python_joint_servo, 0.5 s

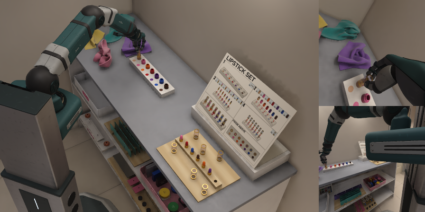R joints 6 70 64 7 0, 787 -63 94, 2 0 -100, 99 -11 2, 14, tips 15 32 124, 25 61 126, 6 59 125. Torso joints 779. Base. Camera -798 -753 1401, 66 24 -71, 35 -94 1
arm.servo_j([0.107, 1.229, 1.119, 0.125, 0.002])
arm.gripper.move(0.014)
arm.move_thumb(0.015, 0.032, 0.124)
arm.move_index(0.025, 0.061, 0.126)
arm.move_middle(0.006, 0.059, 0.125)
torso.move(0.779)
base.move(0.000, 0.000, 0.000)

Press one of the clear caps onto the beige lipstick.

arm.servo_j([0.107, 1.257, 1.097, 0.122, 0.001])
arm.gripper.move(0.000)
arm.move_thumb(0.016, 0.050, 0.117)
arm.move_index(0.022, 0.050, 0.122)
arm.move_middle(0.005, 0.051, 0.122)
